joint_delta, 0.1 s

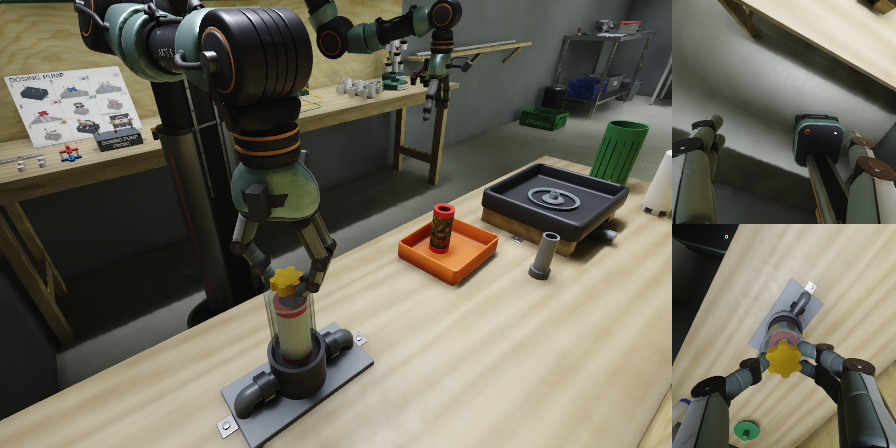R joints 37 24 50 19 -90 -31, 578 -455 190, 0 0 -100, 96 28 0, 27, tips 0 -22 145, 12 22 146, -12 22 147. L joints 19 15 85 14 -105 89, 517 334 204, 0 0 -100, 0 -100 0, 126, tips 0 75 145, 12 -74 147, -12 -74 147. Torso joints 900. Base. Camera 795 -697 455, -44 73 -52, 86 50 -3

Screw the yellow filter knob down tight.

R500500502500499785485t500524490i500480493m500479493 B500500500
